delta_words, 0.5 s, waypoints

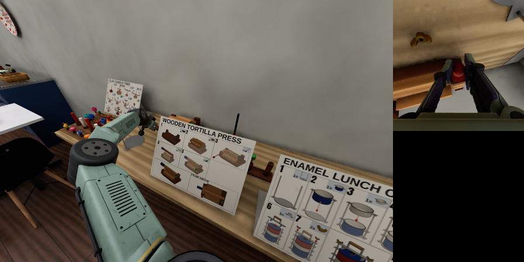R -271 505 736, 11 76 64, -86 -25 45, 22. Base. Camera 563, 0 58 81, 100 0 0

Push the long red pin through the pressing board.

R right 12 away 23 tipleft 1 close 22 B500500500
